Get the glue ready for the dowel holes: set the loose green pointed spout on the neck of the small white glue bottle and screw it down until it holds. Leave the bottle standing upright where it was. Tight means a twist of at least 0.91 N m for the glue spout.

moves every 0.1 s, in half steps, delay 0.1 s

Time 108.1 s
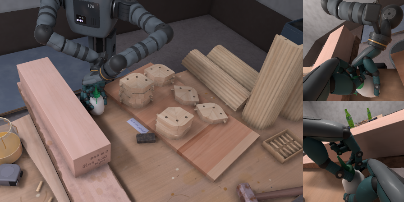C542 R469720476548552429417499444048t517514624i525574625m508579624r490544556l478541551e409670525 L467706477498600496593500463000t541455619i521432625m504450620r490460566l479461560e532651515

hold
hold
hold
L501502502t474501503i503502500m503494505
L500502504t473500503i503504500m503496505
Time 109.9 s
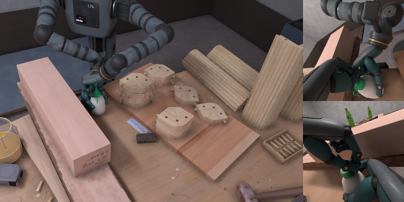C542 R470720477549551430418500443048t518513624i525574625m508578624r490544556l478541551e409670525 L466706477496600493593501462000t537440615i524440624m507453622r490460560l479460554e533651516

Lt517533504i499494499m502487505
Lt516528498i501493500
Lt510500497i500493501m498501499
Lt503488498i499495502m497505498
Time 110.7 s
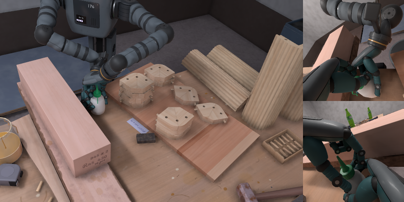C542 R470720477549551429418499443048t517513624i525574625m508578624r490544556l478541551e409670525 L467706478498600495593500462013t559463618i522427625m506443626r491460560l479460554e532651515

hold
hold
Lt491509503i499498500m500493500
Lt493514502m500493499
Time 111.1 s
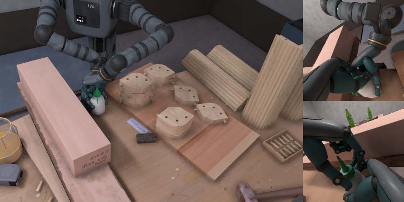C542 R470720477549551429418499443048t517513624i525574625m508578624r490544556l478541551e409670525 L467706478498600495593500462012t557463618i521428625m504443625r491460560l479460554e532651515

Lt495515501m500493499
Lt499514500m500492500
Lt500509500m500491501
Lm500492501
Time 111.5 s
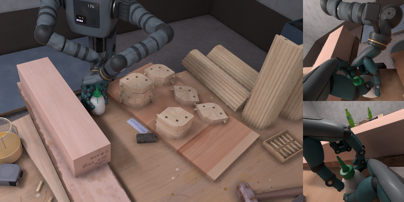C542 R470720477549551429418499443048t517513624i525574625m508578624r490544556l478541551e409670525 L467706478498600495593500462036t550480620i521426625m504433625r491460560l479460554e532651515

hold
hold
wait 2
Lt485501503i503500500m502499500r500500506l500501506
R496508500 L499500503500498500500t465498504
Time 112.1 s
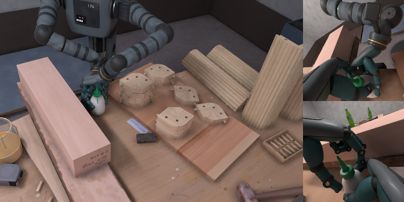C542 R470720477549551429418499443048t517513624i525574625m508578624r490544556l478541551e409670525 L467706478498600495593500462042t550483620i521426625m504427625r491460560l479460554e532651515

L499500503500484500500t468498503
R497510502 L500500504502468499500t481499501m501501500
L503498505502450499500t495494499i500503500m500503499r499500499l500499499
R497512502 L504498507503434501500t498498500i500500501m500501500r500500501l500499500
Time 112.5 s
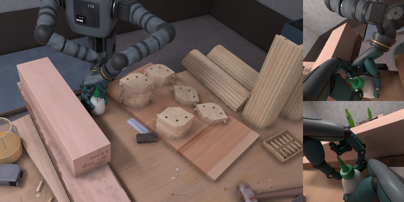C542 R470720477549551429418499443048t517513624i525574625m508578624r490544556l478541551e409670525 L467706478499600496597500474041t517482624i523426625m506426625r491460566l479461559e535651517

L502498508503428501500t499499500i500499500m500499500r500500501e537484536
R497514502 L502500508503426501500l500500501e528472532
Re503500501 L501498506503426501500
R497516502 L500498504505430501500
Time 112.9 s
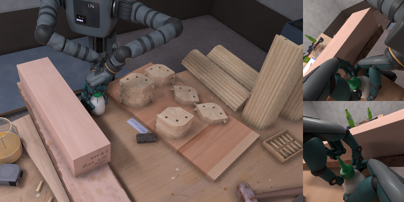C542 R470720477548551429418499443048t517513624i525574625m508578624r490544556l478541551e409670525 L468706479501600497597500526039t515480624i523426625m506426625r490460566l478460559e542647524

L499500503504440502500
Rt501533493i497487497m498486497 L498500501503452501500
L498498501502468499500
L498500501500486500500
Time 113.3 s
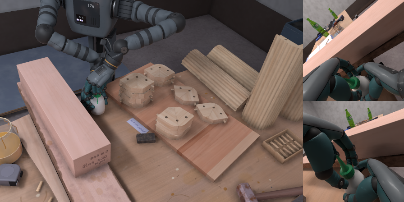C542 R470720477548551429418499443048t518513624i525574625m508578624r490544556l478541551e410669525 L468706480500600500575500566040t515481624i524426625m506426625r490460566l478461560e544644527

L498500501500496500500
R497514502
Rt498532493
L498498501t500495500i500504500m500505500
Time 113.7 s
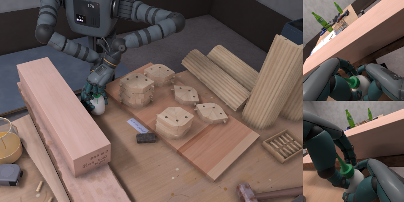C542 R470720477548551429418498443048t519514624i525574625m508579625r490544556l478541551e410669525 L468706480500600500571500571040t515481624i524426625m506426625r490460566l478461560e544644526

L499498498
L498498497t500495500i500504500m500505500
R497514502503500498500t497532492 Lt500496500i500504500m500505500
Lt500501500i500504500m500505500
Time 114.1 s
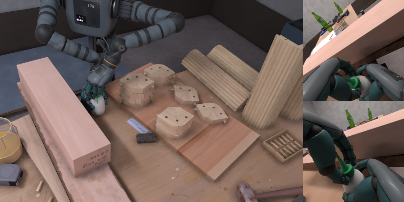C542 R470720477548551429418498443048t519514624i525574625m508579625r490544556l478541551e410669525 L468706479500600500571500570030t515476624i523430625m506431625r490460566l478461560e543643526

Rt499532493 Li500504500m500505500
Li500504500m500499500
Li500504501
Li500504500
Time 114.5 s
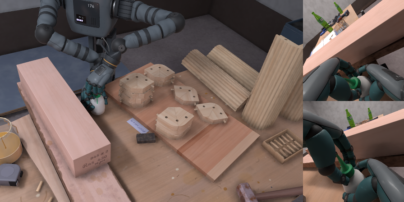C542 R470720477549551429418499443047t520514624i525574625m508579625r490544556l478541551e410669525 L468706479500600500571500570028t515477624i524435625m506433626r490460566l478461560e543643526

Lt500498500i500500499m500502500
Lt501489498i499504498m500506498r500500498l501500499
Lt501484496i499506498m500508497r500500497l501500497
Lt501484496i499508498m500508497
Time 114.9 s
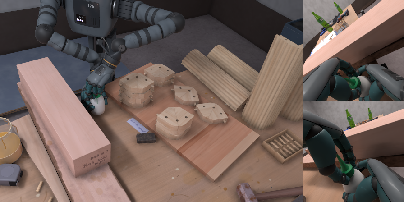C542 R470720477549551429418499443047t520514624i525574625m508579625r490544556l478541551e410669525 L468706479500600500571500571025t515475624i523436625m506434625r490460565l479461559e543643526

Lt501482495i499509497m500509496r500500497l501500497
Lt501479494i498511497m499511496r500500497
Lr500500497l500500498
Lt501477493i498511497m499512496r500500497l500500498
Li499512496r500500497l500500498
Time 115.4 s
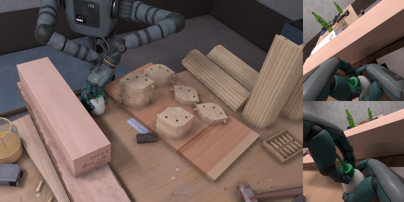C542 R470720477549551429418499443047t520514624i525574625m508579625r490544556l478541551e410669525 L468706479500600500571500571023t515474624i523437625m506434625r491460561l479461555e543643526

Lt502476492m500513495l500499498
Lt502475492r500499498l500499498
Li498512496l500499498
Lt502474492
Lt502473491i497513496m500514494r499499499l500499499
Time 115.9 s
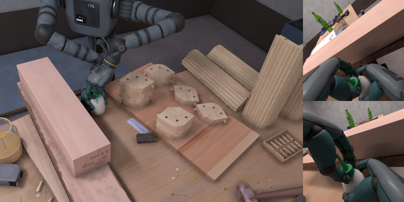C542 R470720477548551429418499443047t520514624i525574625m508579625r490544556l478541551e410669525 L468706479500600500571500571023t515474624i524437625m506435625r491459557l479459552e543643526

hold
Lt502473490i498514495r499499499
L500500500500514500500
L502500499500540500500t502471490i498514495m499515494r500498499
L502500499500558500500t501470488i497515494m499516493
L501500497499566498500t498470488e495536487
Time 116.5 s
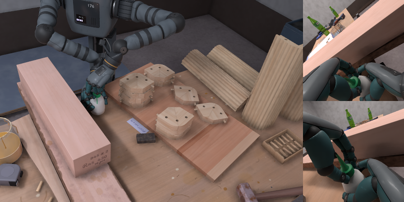C542 R470720477548551429418499443048t520514624i525574625m508579625r490544556l478541551e410669525 L468706479500600500580500560022t518473624i525437625m506435625r490458556l478458551e544644526

L500500496499574498500t495470488m500513494e487550478
Rt497532493 L500500496500568500500
L499500498501540502500t489472489i497519493m501511495
hold
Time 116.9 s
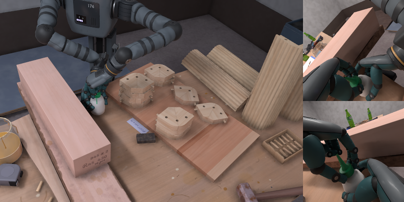C542 R470720476548551429417499444047t522514624i525575625m508579625r490543556l478541551e410669525 L469706478501600500599499515020t526471623i524434625m504438624r490457556l478458551e541651522

Rt494531493i498485497 Lt484473490i497520493
L499500503
L498500501499512498500t482473489
L497500499497536499500
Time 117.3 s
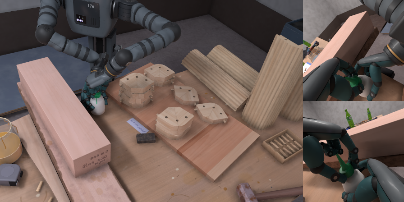C542 R470720476548551428417499444047t521514624i525575625m508579625r490543556l478541551e410669525 L469706478500600501600500510020t526471623i523435625m505438624r490457556l478458551e540652522

L496500498498548501500t480472488
L497500499500534500500
Rt492531493
hold
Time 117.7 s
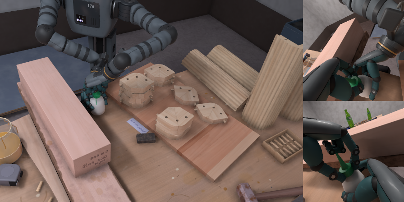C542 R470720476548551428417499444047t523514624i525575625m508579625r490543556l478541551e410669525 L468706477500600501599500486019t527471623i522435625m505438624r490457556l478458551e536653518

hold
L498500501499528498500
Rt490531492 L497500499499550498500
L496500500498540501500
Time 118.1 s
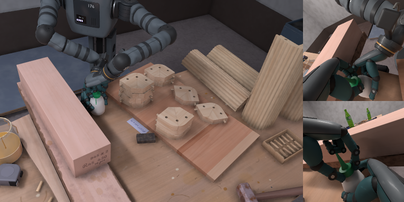C542 R470720476547551428417499444047t523514624i525575625m508579625r490543556l478541551e410670525 L468706478500600501598500479018t527470623i522435625m505438624r490457556l478458551e535654517

hold
Rt488531492
hold
L500500500499506498500
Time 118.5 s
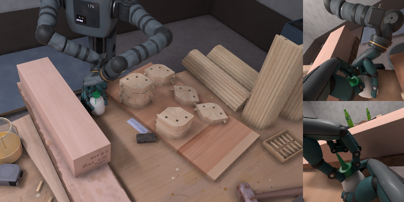C542 R470721476547551428417499445047t523514624i525575625m507579625r490543555l478541551e410670525 L468706477500600500593500464017t530469623i522435625m505439624r490457556l478458551e532654515

R492516507 L505500501499512498500
R486520508t487531492 L510500501499518498500t477474489i500518493m501509496
R486520508t496532492 L510500501500516500500
hold
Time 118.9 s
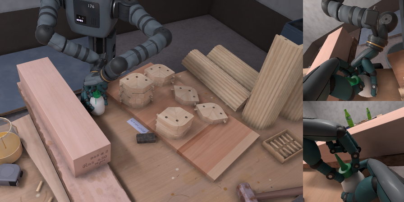C542 R469721476548551428417499444047t523513625i525574625m508578624r490543555l478541550e410670525 L469706478499600500591501458016t530467622i524434626m504437624r490457556l478458551e531655514

Lt477478490i497518494m502513494
hold
hold
R486514504e492494498 L508500505500512496500
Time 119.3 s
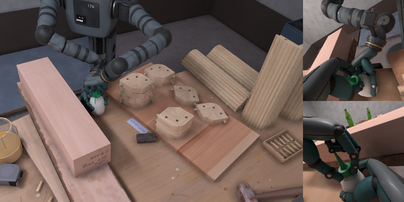C542 R469721476548551428417499444046t527514624i525573625m508577624r490543555l478541550e410670525 L469706478498600501590502457016t530466622i526434625m505436625r490457556l478458551e531655514

R480514498e489492497 L511500507500520496500
R477512493e480498498 L512498509498524497500
R473510490 L512498509500524496500e486494492
L511498503500516496500t483481491i497509497m500521491e490494494
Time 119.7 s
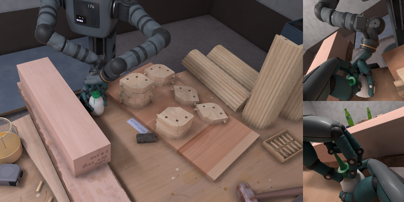C542 R468722475548552429417499444046t528513624i524571625m507576624r490544555l478541550e410669524 L470706479499600500585501447009t518462621i524446622m507430626r490457556l478458551e530655513

L504496500t491488495i498504499m498525490e492496495
L504496500499502498500m498526490e496500498
Lt493488495i499505499e497496499
Lt494486494i499505499m496523491
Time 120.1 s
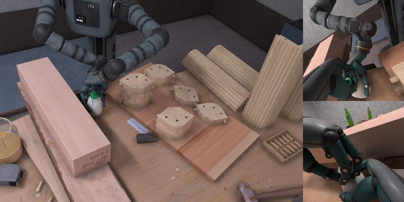C542 R467722474548552429418499443046t528513624i525571625m507577624r490544556l478541551e408668524 L470706480500600502582501442002t512460621i522451621m511435626r490457556l478458551e528655513

hold
Lt496489495m495516494
L500494500497500499500t499496498i500501499m498505498
L498492501500500500500t500501500i501499500m500500499
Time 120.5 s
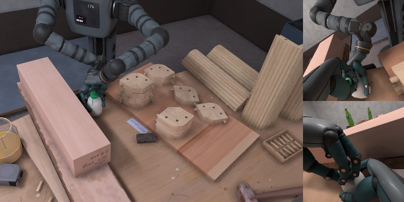C542 R467722474548552429418499443046t528513624i525571625m507577624r490544556l478541551e408668524 L470706480501600502582501442001t512460622i521452621m511435626r490457556l478458551e528654512

L499490498t500501500i501498500m501499499
L499490498t499502500i500497500m501499499
L496490498t499503500i500497500m500499499
L494492497t500507500i500491501m499497499r500501501l500501501
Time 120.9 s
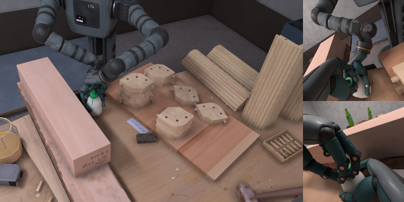C542 R467722474548551429418499443046t528513624i525571625m508577624r490544556l478541551e408668524 L470705479501600502581501442006t512462622i522450621m513431626r490457556l478458551e527654512

L492494498t501514502i501483503m498493499r500500503l500501504
L491496496t502517502i501480503m496490498r500501504l500501503
L491498496t502514502i501484503m493491499r500501503l501501506
L492500498t502508501i501491501m495496500r500503504
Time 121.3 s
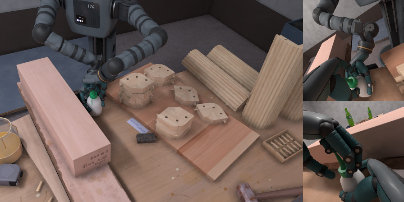C542 R467722474549551429418499443046t528513624i525571625m507577624r490544556l478541551e407668524 L469704478500600502582501442035t513477624i523431624m510422625r490458560l478460554e526653511

Li501496501m498502501r500502504l501501504
L497500502m500504500
Li500499500r500500502
Lm500502500r500500502
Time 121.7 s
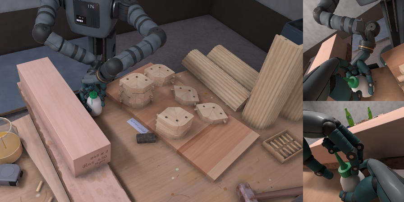C542 R466722474549551429418499443046t528513624i525571625m507577624r490544556l478541551e407668524 L468704478500600502582501442044t515482624i524424625m506423625r490460564l479461559e525654511

Lr500500502
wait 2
R497506502 L494498501497500499500
R497502502 L488496500496498500500
R498498504 L486494499498490501500
R499496503 L488492500500480500500
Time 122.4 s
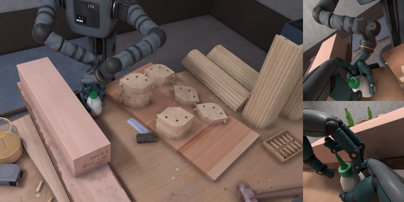C542 R466722474549552429418499443045t528513624i525571625m507577624r490544556l478541551e407668524 L467704477501600500582500443043t515482624i524424625m506424625r490460566l479461559e525653511

R503496501 L494492501500468500500
R505498501 L501496502498454501500
R508498502t492532493m499487496e504510502 L506498503498442501500
R508498502e504512502 L509500504500434500500
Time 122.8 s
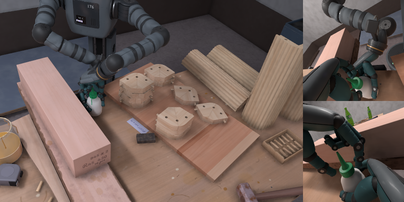C542 R467721474549552430418500443045t528514624i524571625m507577625r490544556l478541551e408668524 L466703477500600500593500464043t515482624i524424625m506424625r490460566l479461559e530653514

R507498500 L508502502500430500500
R507498500 L508502502500430500500e539490535
R508498502 L506504503500438500500
R506498503 L505508504500448500500
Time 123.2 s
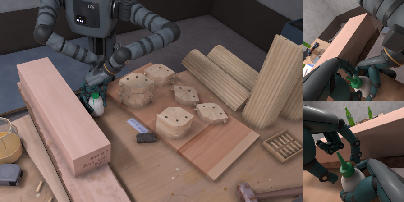C542 R469721474549552430418500443045t527514624i524571625m507577625r490544556l478541551e409669524 L468703477500600500599500515043t515482624i524424625m506424625r490460566l479461559e540651522

R503498501 L504508502500462500500
R503498501 L503506501500476500500
L499504503500488500500
hold
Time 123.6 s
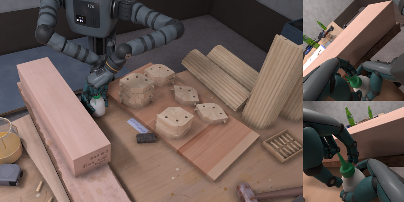C542 R470721474549552430418500443045t527514624i524571625m506577625r490544556l478541551e410669525 L469705476500600500590500543043t515482624i524424625m506424625r490460566l479461559e544650525

hold
L499498503
Rt496524496i499491498m499490497
Rt498508499i499497499m500496499
Rt500499500i500501500m500501500r500500501
Rt499499500i500501500r500500501
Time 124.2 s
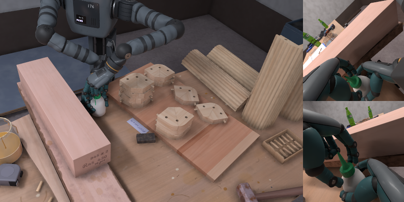C542 R471721474549552430418500443046t528514624i524572625m506577625r490544556l478541551e410669525 L469705476500600500589500545043t515482624i524424625m506424625r490460566l479461559e544650526

Rt499499500i500502500m500502500
Rt499499500i500502500m500502500
Rt498495500i500507500m500506500r500499501l500499501
Rt492494500i500510500r500499502l501498503
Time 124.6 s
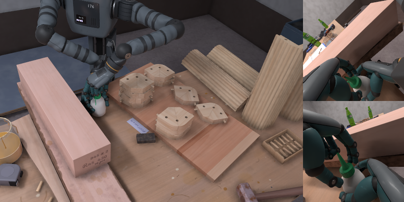C542 R471721474549552430418500443051t527511624i524575625m506580625r490544556l478541551e410669525 L469705476500600500589500545043t515482624i524424625m506424625r490460566l479461559e544650526

Rt490495500r500498504l501498505
Rt491500500r500498507
Rt495503500
Rr500500502l500501503
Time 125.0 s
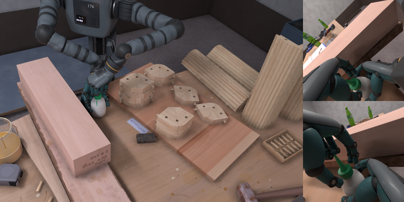C542 R471721474549552430418500443064t518505624i524584625m506585625r490542561l479539555e410669525 L469705476500600500589500545043t515482624i524424625m506424625r490460566l479461559e544650526

Rr500500502
Rr500499502l500500502
Rt498502500r500499503
R498496504t498502501r500499503l500500501
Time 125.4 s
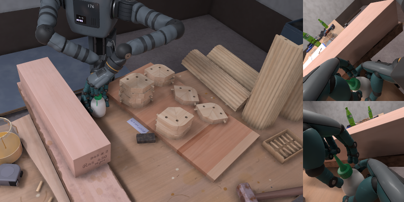C542 R471721474549552430418500443062t516508624i524584625m506585625r490541565l478540558e410669525 L469705476500600500589500545043t515482624i524424625m506424625r490460566l479461559e544650526

R499490505l501500501e496504500
R500488504t499502501e496504500
R500488504t500501500r500500499e496504500
R499490505t501500499
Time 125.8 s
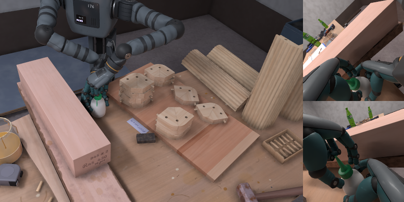C542 R471720474549552430418500443060t514509625i524584625m506585625r490540568l479539559e410670525 L469705476500600500589500545043t515482624i524424625m506424625r490460566l479461559e544650526

R499494505
hold
Rt500499500
R499498503
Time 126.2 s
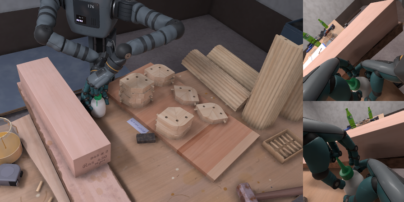C542 R471718474549552430418500443061t515509624i524584625m506585625r490540567l479539559e409670525 L469705476500600500589500545043t515482624i524424625m506424625r490460566l479461559e544650526

hold
L499500503500498500500t500497500i500503500m500503500
R498498501 L500502500500490500500t500495500i500505500m500505500e496492498
R496498500 L501502497500484500500
R493498500 L499502494500480500500t500496500i500505500m500505500
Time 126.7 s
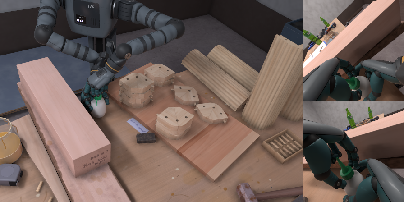C542 R471718474549552430418500443061t515509624i524584625m506585625r490540567l479539559e409669525 L470706476500600500587500549036t515479624i524428625m506427625r490460566l479461559e544650526

R495500499 L501504495500480500500t500496500i500505500m500505500
Lt500496500i500505500m500505500
L498498501500496500500t500496500i500505500m500505500
Lt500501500i500501500m500505500
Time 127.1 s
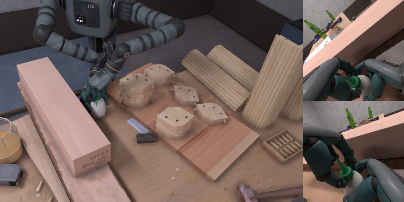C542 R470718474549552430418500443061t515508624i524584625m506585625r490540567l479539559e408669524 L470706475500600500581500558028t515476625i524433625m506433625r490460566l479461559e544649526

L499498503499500498500t501489497i499505498m500505498r500500499
Lt502476493i498510497m500509496r500500497l500500498
Lt503466487i498515495m499513493
Lt503469488r500500497l501500497
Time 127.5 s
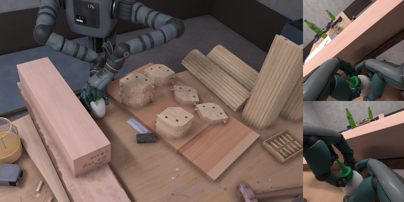C542 R470718474549552430418500443061t515508624i524584625m506585625r490540567l479539559e408669524 L470706475500600500581500558024t515473624i523434625m506434625r490460564l479461558e544649526

Lt503469489i498516495m499515494r500500497
Lt503470489i498517495l501499498
Lm500515494r500500497l500500498
hold
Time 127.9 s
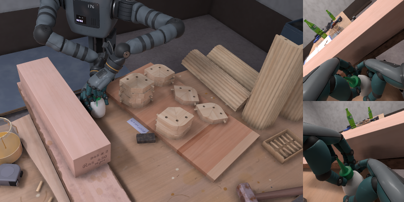C542 R470718474549552430418500443061t515508624i524584625m506585625r490540567l479539559e408669524 L470706475500600500581500558023t515472624i524435625m505434625r490460561l479460555e544649526

L497500502500498500500r500499497l500500498
L498500504500484500500
L498500504500468500500
L499500503500452500500r499499498l500499498
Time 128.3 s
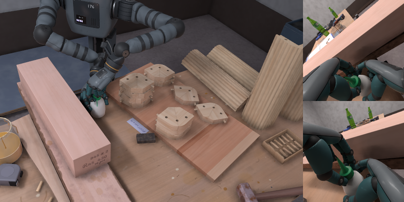C542 R470718474549552430418500443061t515508624i524584625m506585625r490540567l479539559e408669524 L470706475500600500576500565023t515473624i525435625m506434625r490459558l479460553e544649526

L499500503501438497500
L498500504501432497500
L497500502500432500500r500498499l500499499
L498500501500432500500e466488469
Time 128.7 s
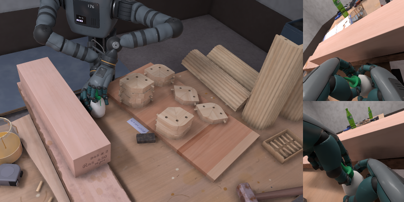C542 R470718474549552430418500443061t515508624i524584625m506585625r490540567l479539559e408669524 L470706475501600500539499592023t515473624i525435625m506434625r490459556l478459551e542648524

L499500503500436500500
L499500503500446500500
L499500503500460500500
L499498503499478498500
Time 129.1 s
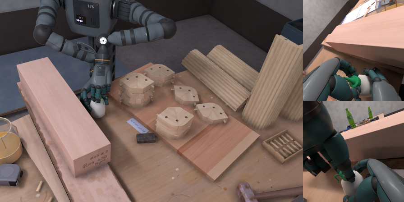C542 R470718474549552430418500443061t515508624i524584625m506585625r490540567l479539559e408669524 L470706475500600500496500600023t515473624i525435625m506434625r490457556l478459551e534646518

hold
hold
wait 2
R497498502 L497500502
hold
